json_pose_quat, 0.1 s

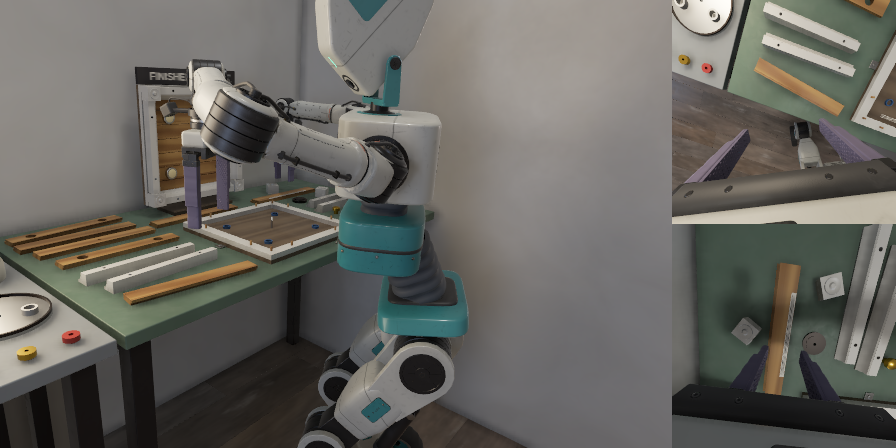R 453 -634 84, -1 1 -100, -87 49 1, 57. L 375 232 193, 0 0 -100, 0 -100 0, 128. Base. Camera -8 1109 476, 14 -94 -30, -99 -16 6
{"right": {"position": [0.453, -0.634, 0.084], "rotation": [0.002, 0.504, -0.864, -0.005], "gripper": 0.057}, "left": {"position": [0.375, 0.232, 0.193], "rotation": [0.000, -1.000, 0.000, 0.000], "gripper": 0.128}, "base": [0.000, 0.000, 0.000]}

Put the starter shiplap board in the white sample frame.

{"right": {"position": [0.454, -0.639, 0.059], "rotation": [-0.002, 0.498, -0.867, 0.002]}}
